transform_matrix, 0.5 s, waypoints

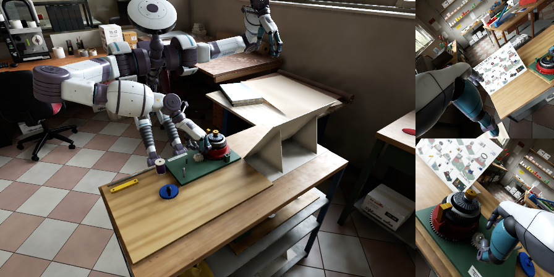R 672 -30 72, 6 3 -100, 91 42 7, 18, tips 24 32 134, 26 85 135, 9 55 92. L 477 483 424, 0 0 -100, -100 0 0, 119, tips 21 14 152, 30 -130 154, 6 -130 154. Base. Camera 1467 -424 746, -72 41 -56, 49 87 0
right matrix: -0.417 0.907 0.060 0.672 0.909 0.416 0.030 -0.030 0.002 0.067 -0.998 0.072; gripper: 0.018; thumb: 0.024 0.032 0.134; index: 0.026 0.085 0.135; middle: 0.009 0.055 0.092
left matrix: 0.000 -1.000 -0.001 0.477 -1.000 0.000 0.000 0.483 0.000 0.001 -1.000 0.424; gripper: 0.119; thumb: 0.021 0.014 0.152; index: 0.030 -0.130 0.154; middle: 0.006 -0.130 0.154
base: 0.000 0.000 0.000

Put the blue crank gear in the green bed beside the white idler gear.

right matrix: -0.418 0.907 0.057 0.671 0.908 0.417 0.028 -0.031 0.002 0.064 -0.998 0.086; thumb: 0.024 0.031 0.134
